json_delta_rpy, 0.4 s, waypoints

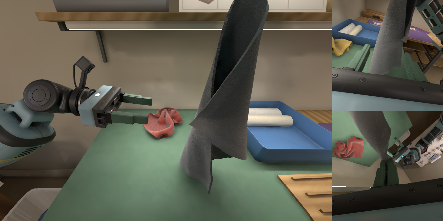R 472 -124 482, 0 53 -85, -85 45 28, 3. L 484 50 272, -1 -99 -14, -100 1 1, 70. Base. Head 0 33. Camera 233 0 431, 84 0 -54, 0 -100 0

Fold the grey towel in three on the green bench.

{"right": {"position": {"x": -0.4, "y": 0.0, "z": 0.2}, "rotation": {"roll": 0.0, "pitch": -0.1, "yaw": 0.1}, "grip": 0.00}, "left": {"position": {"x": 0.2, "y": -0.1, "z": -0.2}}, "base": {"forward": 0.1, "left": -0.2, "turn_left": 0.0}, "head": {"pan": 0.0, "tilt": 0.1}}
